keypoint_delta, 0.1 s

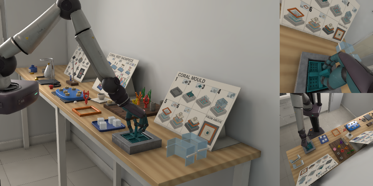R -5 503 1290, -3 100 5, 100 3 5, 22, tips 15 28 124, 23 65 125, 6 65 125, -10 41 66, -22 39 59. Base. Camera 573, 1 25 97, 100 -3 0

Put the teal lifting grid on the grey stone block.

R500500500510500500490500499t500505500i500495500m500495500r500500500l500500500
